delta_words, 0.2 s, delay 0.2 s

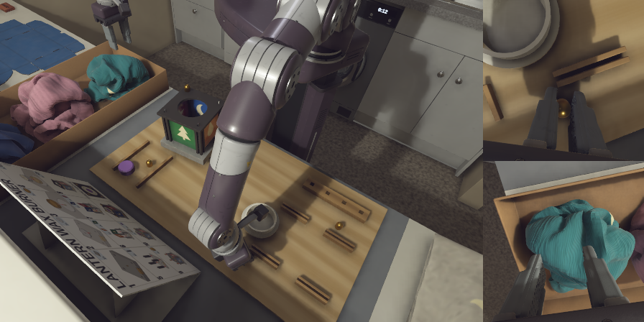R -356 511 885, -1 100 0, -59 0 -81, 42. L 45 691 275, 32 94 15, 41 1 -91, 17. Base. Camera 720, 4 78 63, 100 -6 0

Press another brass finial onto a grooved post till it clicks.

R right 0 L up 5 near 1 tipaway 0 close 9 B500500500
